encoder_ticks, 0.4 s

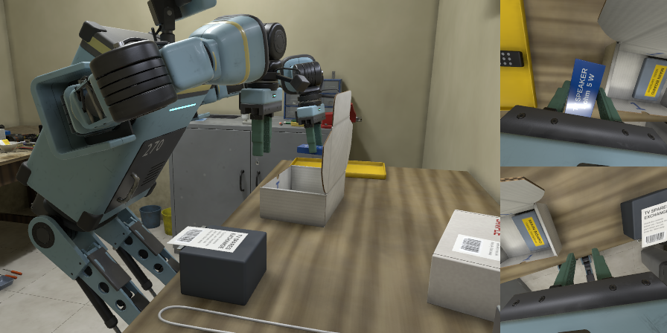R joints 138 48 -83 117 -73 102 -100, 438 -206 191, 0 -2 -100, -14 -99 2, 32. L joints 136 43 -95 111 92 -85 56, 514 178 125, 16 -4 -99, -22 -98 0, 49. Torso joints 313. Base. Camera 617 -1002 353, -24 94 -24, 97 25 0
3617,2591,1101,3378,1218,3209,906,32,3599,2541,967,3316,3100,1086,2680,49,313,0,0,2048

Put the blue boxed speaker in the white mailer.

3615,2591,1100,3379,1216,3207,907,32,3575,2348,976,3241,3080,1089,2843,43,315,0,0,2048
